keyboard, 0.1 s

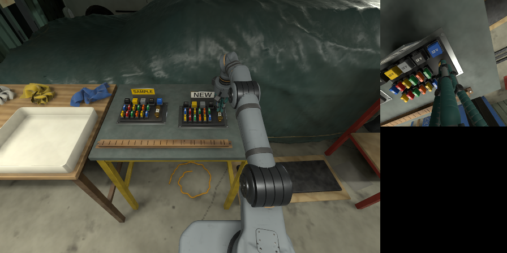R 168 692 739, 0 100 9, 97 -2 25, 8. Base. Head 0 49. Camera 754, 0 75 66, 100 0 0

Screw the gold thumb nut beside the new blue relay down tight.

> e13 j1
